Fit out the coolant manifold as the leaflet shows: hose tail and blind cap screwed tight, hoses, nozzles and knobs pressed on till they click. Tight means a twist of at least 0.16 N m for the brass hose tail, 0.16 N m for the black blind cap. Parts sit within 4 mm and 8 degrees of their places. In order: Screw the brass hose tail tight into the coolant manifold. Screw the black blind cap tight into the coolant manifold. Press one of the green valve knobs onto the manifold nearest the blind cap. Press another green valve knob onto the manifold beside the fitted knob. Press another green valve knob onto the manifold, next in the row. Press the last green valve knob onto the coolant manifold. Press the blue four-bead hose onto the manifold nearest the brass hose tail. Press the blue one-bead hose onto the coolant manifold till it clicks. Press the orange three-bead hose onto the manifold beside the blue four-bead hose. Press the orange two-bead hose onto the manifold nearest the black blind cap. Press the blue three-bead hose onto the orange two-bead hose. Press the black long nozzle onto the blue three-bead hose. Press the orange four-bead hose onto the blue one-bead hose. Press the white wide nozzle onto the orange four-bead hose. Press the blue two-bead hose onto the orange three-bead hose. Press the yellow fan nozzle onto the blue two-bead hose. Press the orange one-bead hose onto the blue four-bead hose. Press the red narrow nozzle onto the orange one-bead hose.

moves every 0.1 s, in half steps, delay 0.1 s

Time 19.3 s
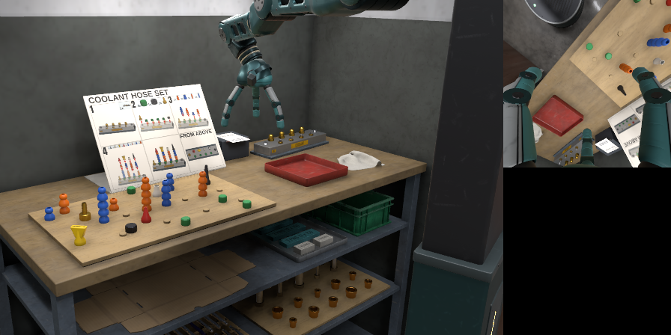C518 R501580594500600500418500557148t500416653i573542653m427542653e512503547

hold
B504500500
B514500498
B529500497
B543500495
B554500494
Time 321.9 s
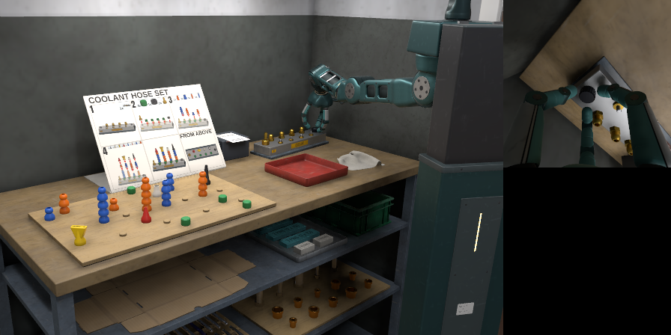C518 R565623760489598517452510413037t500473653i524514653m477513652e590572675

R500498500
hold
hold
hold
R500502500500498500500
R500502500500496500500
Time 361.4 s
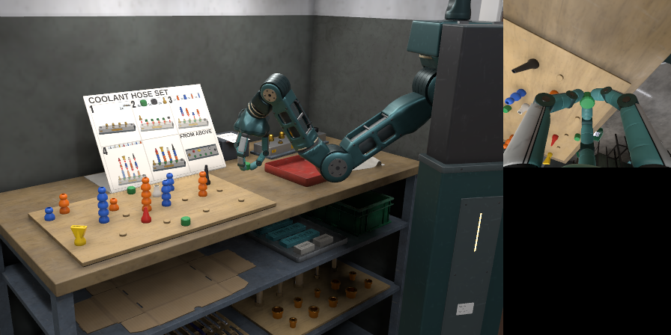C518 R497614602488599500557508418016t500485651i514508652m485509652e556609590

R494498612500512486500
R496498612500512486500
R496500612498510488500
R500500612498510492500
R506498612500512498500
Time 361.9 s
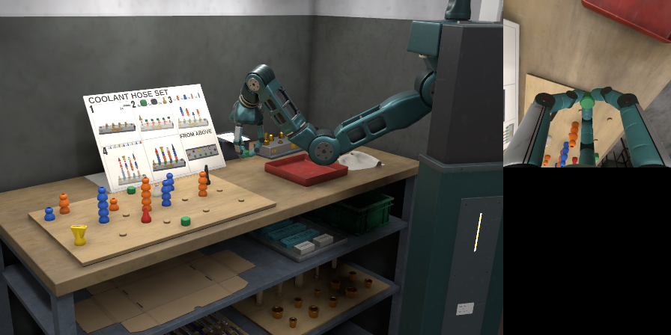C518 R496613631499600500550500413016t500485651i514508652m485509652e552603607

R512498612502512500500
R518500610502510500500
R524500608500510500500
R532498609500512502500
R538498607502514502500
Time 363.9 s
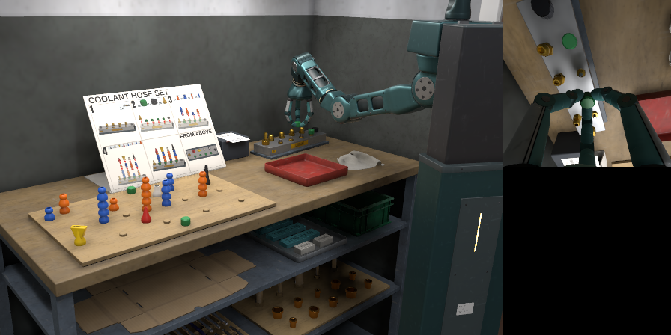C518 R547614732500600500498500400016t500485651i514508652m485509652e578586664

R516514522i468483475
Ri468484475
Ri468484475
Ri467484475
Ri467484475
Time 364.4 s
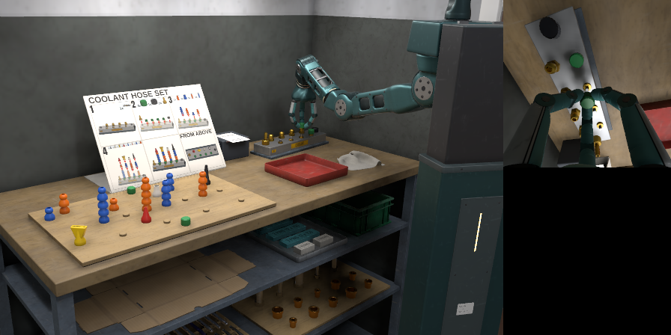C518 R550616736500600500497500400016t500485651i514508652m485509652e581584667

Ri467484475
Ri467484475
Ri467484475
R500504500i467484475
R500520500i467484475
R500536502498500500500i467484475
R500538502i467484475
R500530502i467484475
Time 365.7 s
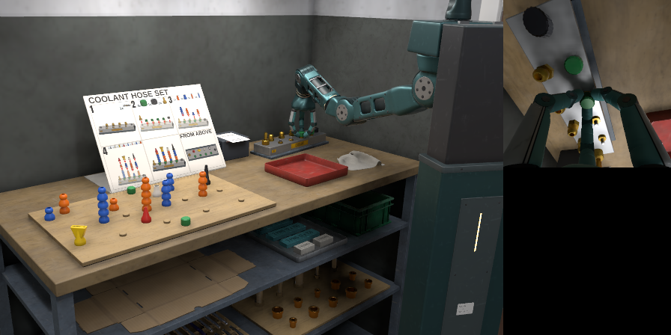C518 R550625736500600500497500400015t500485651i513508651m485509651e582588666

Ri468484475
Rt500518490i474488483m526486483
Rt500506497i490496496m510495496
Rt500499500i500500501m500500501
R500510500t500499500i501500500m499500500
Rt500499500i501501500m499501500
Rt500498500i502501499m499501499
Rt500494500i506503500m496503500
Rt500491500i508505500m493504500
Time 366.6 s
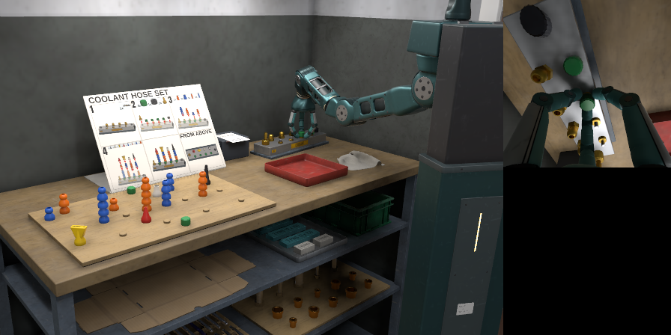C518 R550626736500600500497500400022t500482652i516509652m482510652e582589666

Rt500491501i509505501m492505501
Rt500493501i505503501m492504501
Ri501501500m494504501
Rt500498501m498501501
Rt500503499i495497498m505497499
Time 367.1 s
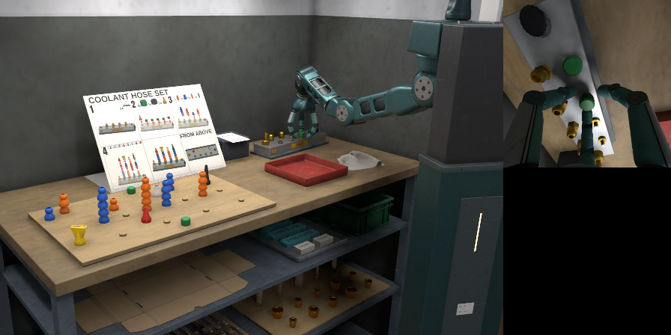C518 R550626736500600500497500400040t500472652i524514652m474515652e582589666

Rt500509497i488493495m513493496
Rt500515495i482490492m519489492
hold
Rt500493503i509505504m493504503
R500484500t500489504i511507505m491505504
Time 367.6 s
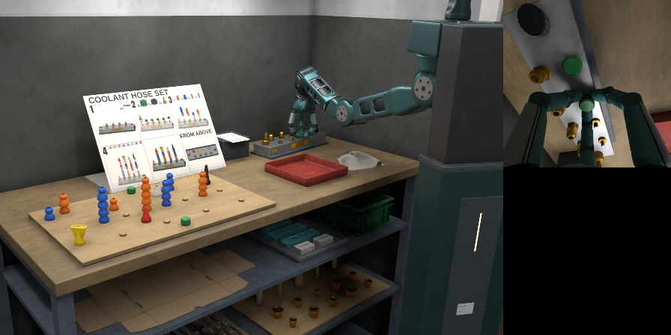C518 R550626736500600500497500400018t500483649i514508649m484509649e582589665

R498458498t500488504i513507505m490506504
R496430486500498500500t500496501i505503502m495503502
R491412468500496500500i500500499m499500500
R487410448500494500500t500502499i498499499m502499499
R481418434500492498500i498499499
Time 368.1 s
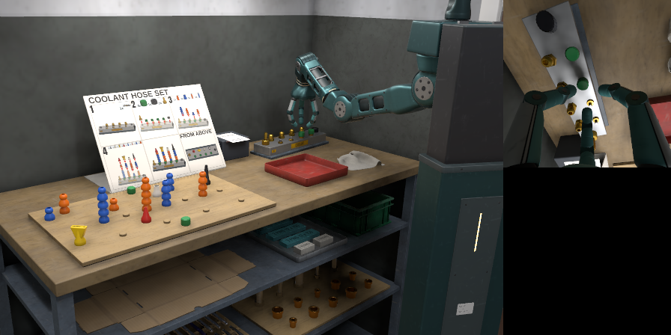C518 R548611732500600500499500400040t500472653i525514653m475514653e580586666

R477442420498488498500
R473470410498480500500
R477498414498480500500
R481514434
R489518458
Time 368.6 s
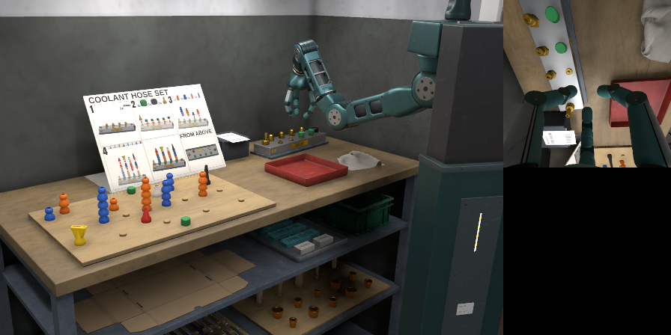C518 R543601712500600501512501401037t500473652i524514652m477513652e575591659

hold
hold
hold
hold
B497500500
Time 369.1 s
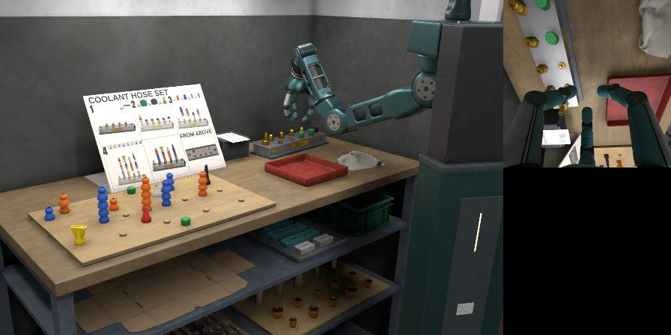C518 R542603708500600500512500401037t500473652i524514652m477513652e573594656

B487500500
R500500498 B473500500
B460500500
B449500499
B441500499
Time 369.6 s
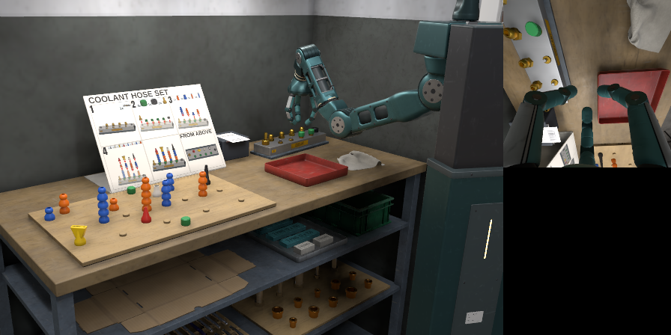C518 R544604697500600500512500401037t500473652i524514652m477513652e575594647

B436500499
B435500499
B438500499
B444500500
B454500500
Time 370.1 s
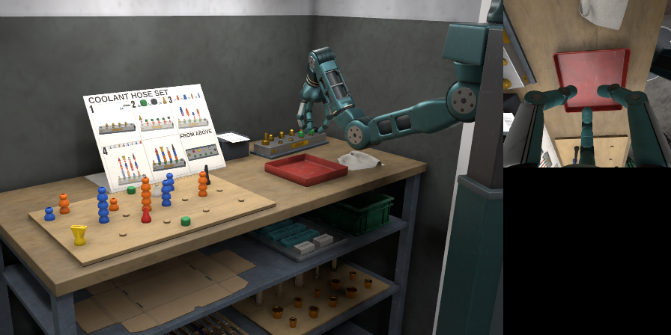C518 R551603664500600500511500401037t500473652i524514652m477513652e582594616

B466500500
B480500500
B492500502
B499500511
B501500526
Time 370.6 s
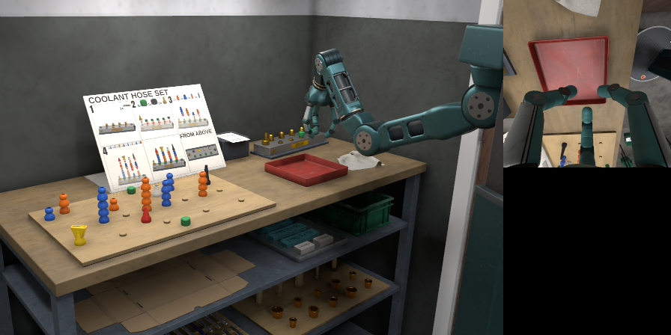C518 R553603652500600500512500401037t500473652i524514652m477513652e585594600

R498500500 B501500543
R496498494 B500500556
B500500566
R498500498 B500500572
B500500575
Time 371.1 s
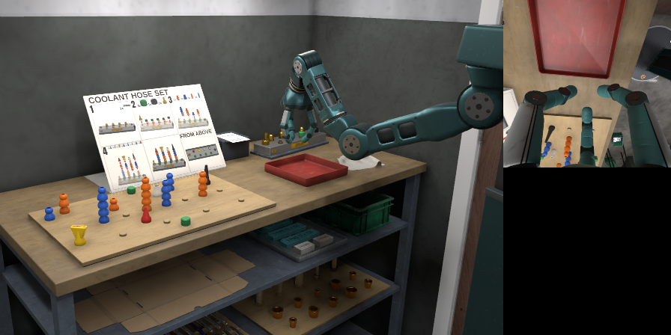C518 R531603634500600500529500404037t500473652i524514652m477513652e573594591

R500500500 B500500575
B500500571
B500500564
B500500553
R501500503 B500500539
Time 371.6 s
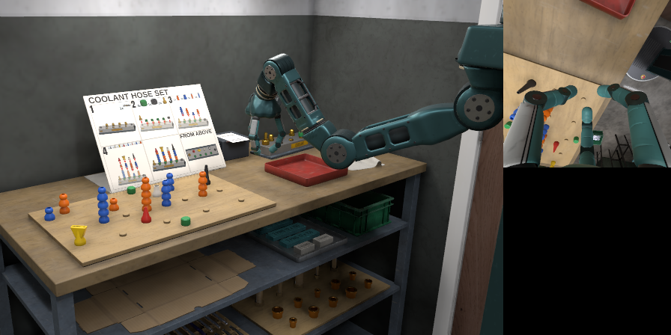C518 R506603603500600500552500415037t500473652i524514652m477513652e558594572

B500500523
R503500504 B502500510
R504500505 B510500508
B523500516
R495502504 B538501528
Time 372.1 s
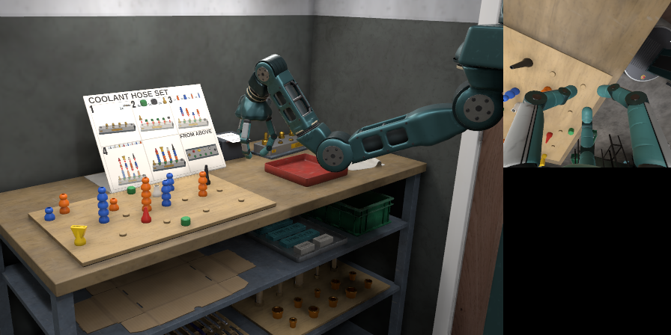C518 R500603596500600500558500419037t500473652i524514652m477513652e553594566

R491506504 B550502537
B558502542
B562503545
B563503546
B559502543
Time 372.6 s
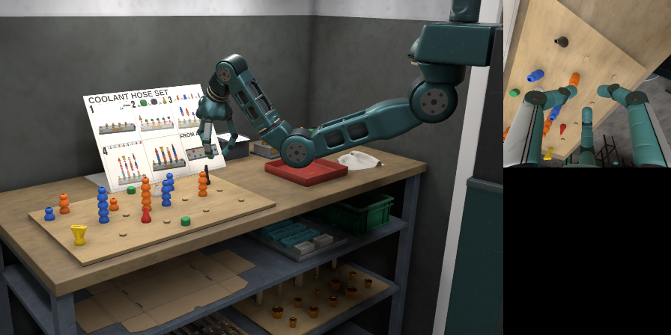C518 R471604595500600500569500428037t500473652i524514652m477513652e531594573

B551502535
B540501529
B526501519
B511500508
R507494498
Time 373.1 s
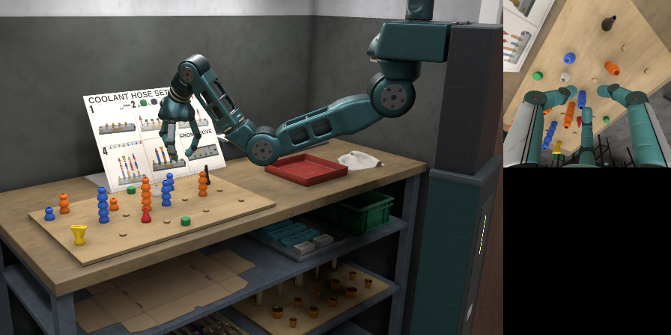C518 R449604593501600500577499436037t500473652i524514652m477513652e509594577

hold
hold
hold
hold
hold
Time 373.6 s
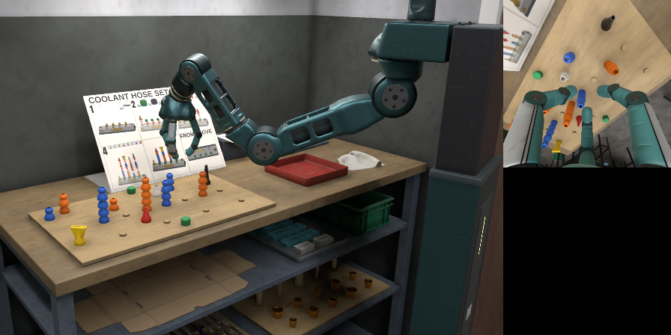C518 R450604593500600500576500436037t500473652i524514652m477513652e509594577

hold
R480510503503498503500
R452522509504496507500
R428534511507494510500
R415538513509492514500
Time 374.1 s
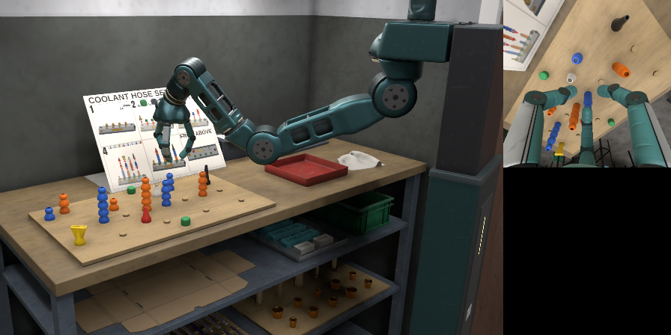C518 R444606594497600502578503437037t500473652i524514652m477513652e508593577

R410542513510492515500
R408542514512492517500
R417548514510492515500
R431556511509492514500
R455556506
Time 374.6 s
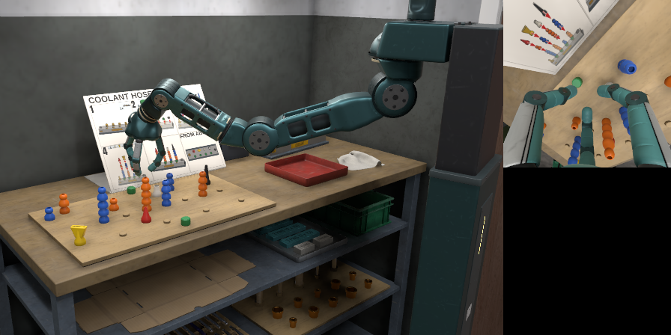C518 R422618598486599510581517444037t500473652i524514652m477513652e506587576

R477546503503498506500
R493526502
hold
hold
hold
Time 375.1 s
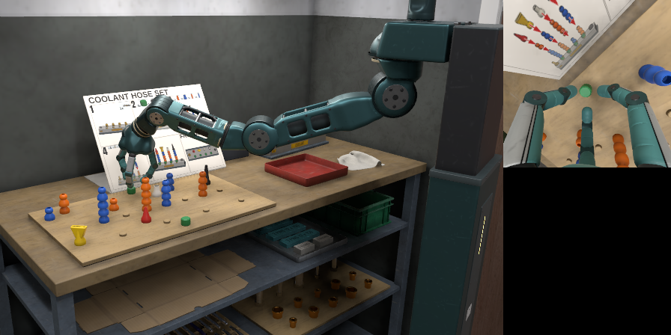C518 R417626598483598512581521445037t500473652i524514652m477513652e506587576

hold
R492516503
R485530504
R487534504
R496528501
R500516500
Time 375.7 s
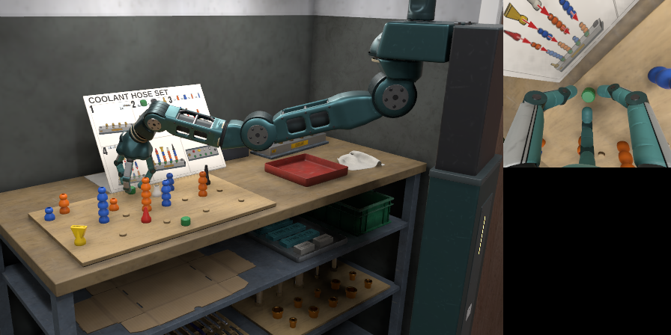C518 R415631599483598512581520445037t500473652i524514652m477513652e505584576

hold
hold
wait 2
Rt500504500i496498500m504498500
hold
Rt500504500
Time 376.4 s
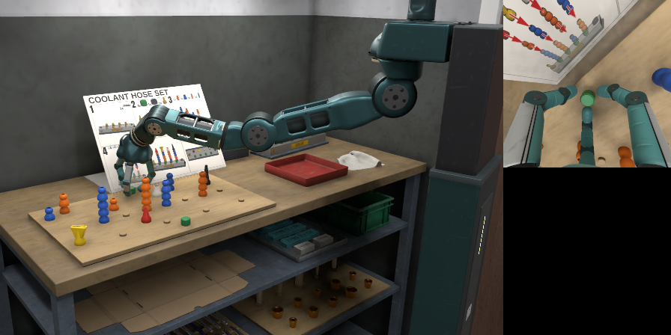C518 R415633599483598512581521445036t500474652i523513652m478513652e505584576

Rt500504500i496498500m504498500
Rt500504500i496498500m504498500
Rt500504500
Rt500504500i496498500m504498500
Rt500502500i501500500m499500500
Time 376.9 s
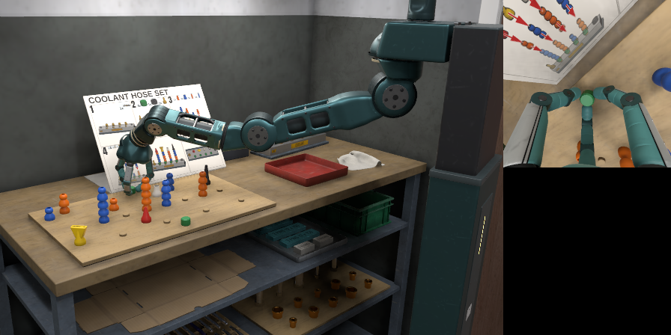C518 R415633599483598512581521445023t500480652i517510652m483510652e505585576

Rt500509496i488493494m512493494
Rt500519489i475486483m525486483
Rt500527483i467481474m533481474
Rt500525484i468482475m532482475
Rt500524485i469482476m531482476
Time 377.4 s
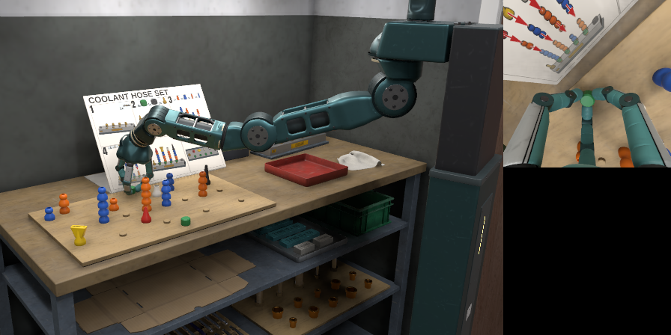C518 R415633599483598512581521445017t500484651i515509651m485509651e505585576

R501484501
R506456506t500523486
R516432518500508500500
R535424536500522500500
R553428554500530500500
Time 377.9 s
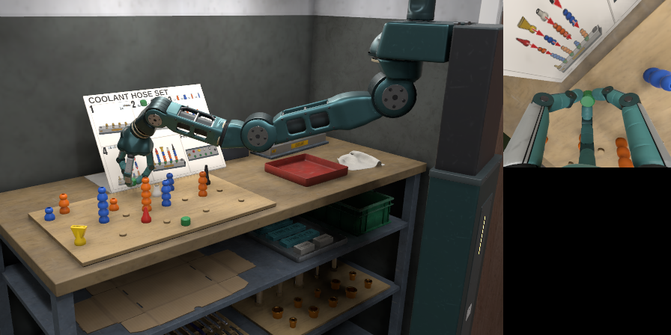C518 R416625600483598512580521444017t500484651i515509651m485508651e505585577

R565438565500528500500
R572452572499526499500
R576470577500526497500
R578486581500526497500
R579498582500524497500
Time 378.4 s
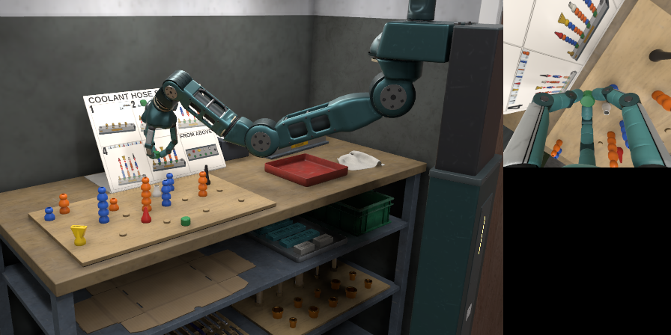C518 R433610617485598516564521426017t500484651i515509651m485508651e508591584

R581500584501522499500
R582500582500520500500
R582500582499520499500
R579502582500520497500
R579500582501520499500
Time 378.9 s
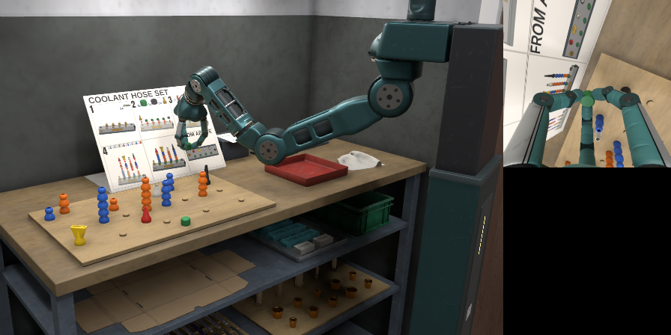C518 R454610638489598518548521415017t500484651i515509651m485508651e516600595

R579502582501518499500
R581500584500518500500
R582500582499520499500
R580500581499520499500i468483476m532483476
R579500582501520499500i468483476m532483476
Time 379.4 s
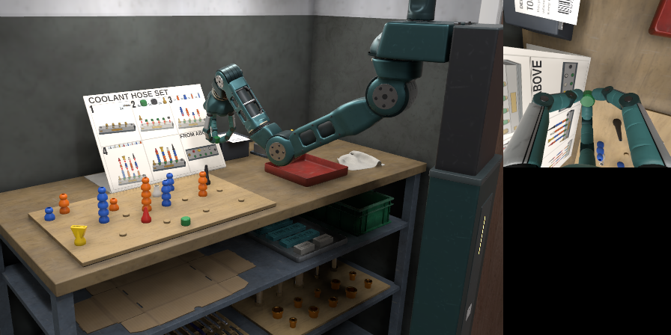C518 R475610660492598519533521408017t500484651i515509651m485508651e525604607

R579500582501520499500i468483476m532483476
R579500582500520500500i468483476m532483476
R579500582500518500500i468483476m532483476
R581500584501518499500i468483476m532483476
R579498582501520499500i468483476m532483476
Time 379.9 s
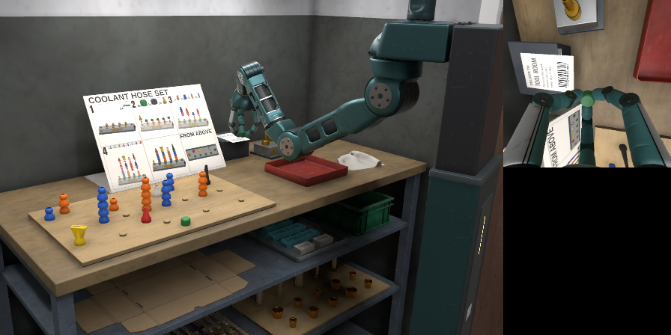C518 R495610681496598520517520403017t500484651i515509651m485508651e534603619

R580498581500520500500i468483476m532484476
R580500581501520501500i468483476m532484476
R580500581501520501500i468483476m532484476
R579500582501520499500i468483476m532484476
R579500582501520499500t500523487i468483476m532484476
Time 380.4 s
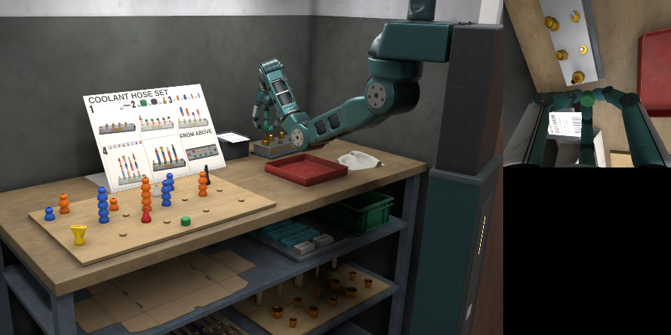C518 R516610702499598520499520402017t500484651i515509651m485508651e545599631

R578504581501518499500i468483476m532484476
R573512574501516501500i468483476m532484476
R560522561501512501500i468484476m532484476
R543530545i468484476m532484476
R523526525i468484476m532484476
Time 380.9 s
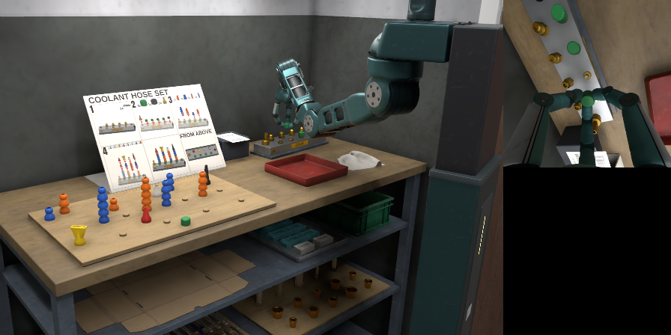C518 R536613722503598520484520403017t500484651i515509651m485508651e554592640

R510514510i468484476m532484476
Ri468484476m532484476
Ri468484476m532484476
Ri468484476m532484476
Ri468484476m532484476
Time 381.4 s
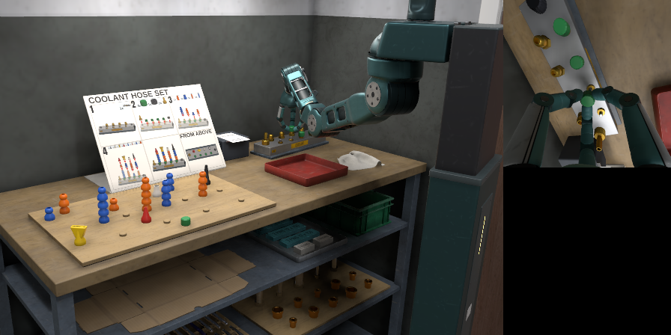C518 R539616725503598521484521403017t500484651i515509651m485508651e557592641

Ri468484476m532484476
Ri467484476m532484476
Ri467484476m533484476
R500510500496500499500i467484476m533484476
R499526501491500497500i467484476m533484476
R500534503491500497500i467484476m533484476
R500528503i467484476m533485476
R500522500i467484476m533485476
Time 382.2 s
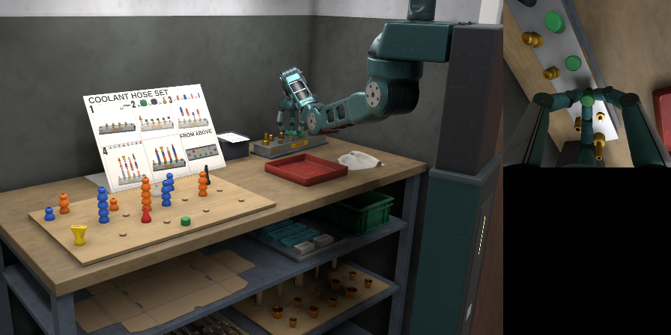C518 R539622726504599516484516403017t500484651i515509651m485508651e556591642

R500522500i467484476m533485476
R501520501i467484476m533485476
Ri467484476m533485476
Ri467484476m533485476
R500508500i467484476m533485476
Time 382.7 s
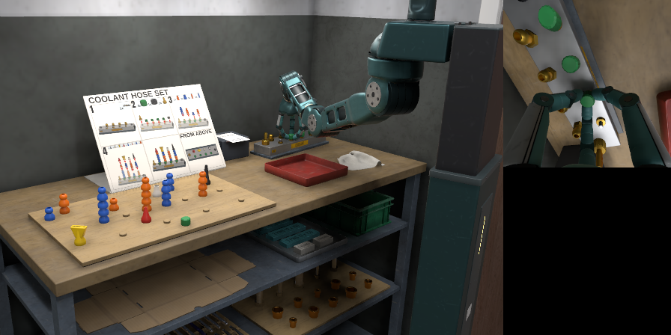C518 R539624726504599517485517403017t500484651i515509651m485508651e557592641

Ri467484476m533485476
Rt500512494i482491490m518492490
Rt500501500i499500500m501500500
Rt500499500i501500500m499500500
Rt500499500i501501500m499501500
Rt500498500i501501500m499501500
Rt500498500i502501500m498501500
Rt500494500i505503500m494503500
Rt500494501m493504501
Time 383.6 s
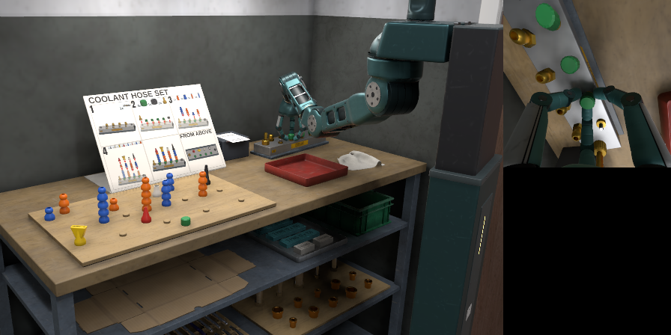C518 R539625726504599516484516403023t500481651i518510652m483510651e557592641

Rt500495501i504503501m495503501
Rt500497501
Rm498501501
hold
Rt500499500m498501501
Rm497501501
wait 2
R500502500m497502501
hold
R500504500
hold
Rm497502502
hold
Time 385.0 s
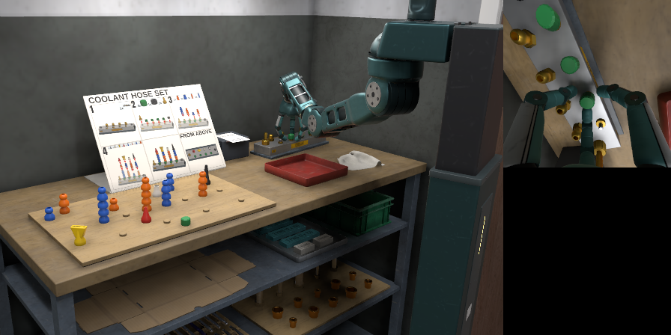C518 R539625726504599516484517403036t500473653i523513652m477513652e557592641

R500498500
R500474500
R496444496
R477430478500498500500m500500499
R455440454500494500500m502499499
R435464432500490500500
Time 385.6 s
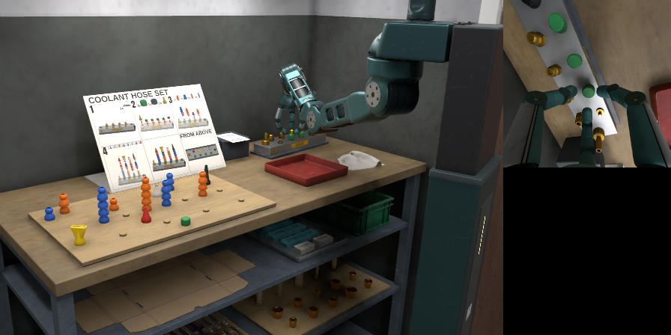C518 R537616724504599516485516403038t500473653i523513652m475515654e555589642

R425488419500488500500
R419500414499488501500
R418502415499490501500
R418500415500490500500
R419500414500488500500
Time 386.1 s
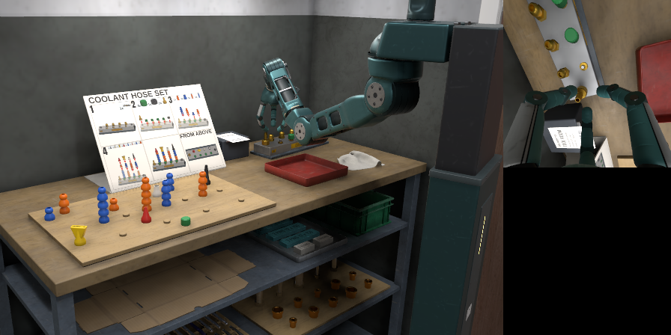C518 R518612704502599517494517402037t500473653i523513652m476514653e545597632

R419500414500488500500
R419500414499488499500
R421500412499488499500
R424498409499488501500
R429500406499488501500
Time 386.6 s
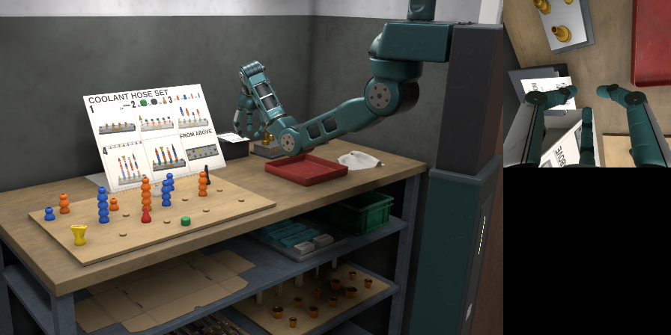C518 R497612682500598518505518402037t500473653i523513652m476514653e533602620

R432500403500488500500
R436500402500488500500
R439498399500488500500
R443500398499486501500
R449500395499486501500
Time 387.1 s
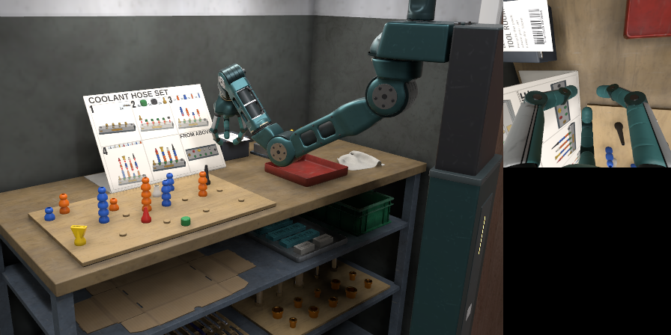C518 R480611656498598518515518403037t500473653i523513652m476514653e524604605

R456500393500486500500
R460498389500486500500
R464500387500488500500
R470500387500488500500
R477500386500486500500
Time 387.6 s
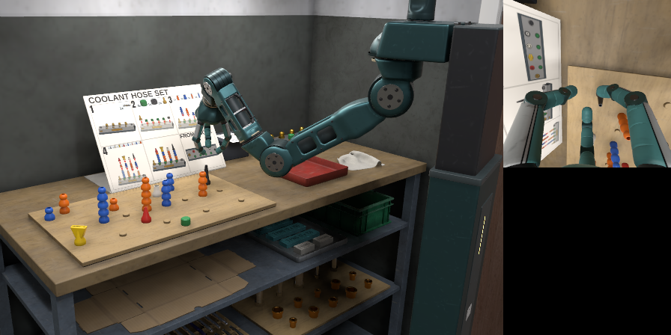C518 R468611628495598518527519405037t500473653i523513652m476514653e519607589

R483500383500486500500
R485500383500486500500
R490498384500488500500
R493498384500488500500
R494500383500486500500
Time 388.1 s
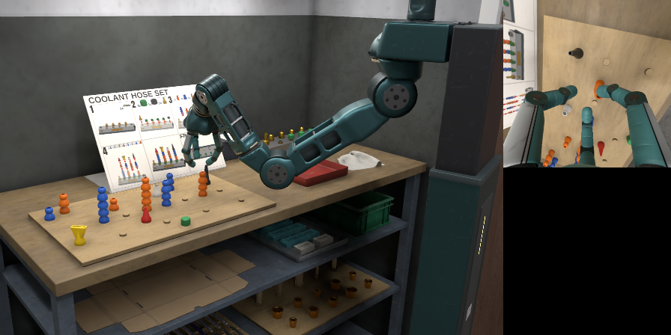C518 R464611598492598518538520409037t500473653i523513652m476514653e517608571

R492500381500486503500
R494502383500486503500
R493510384500486500500
R493524387500488497500
R491544397
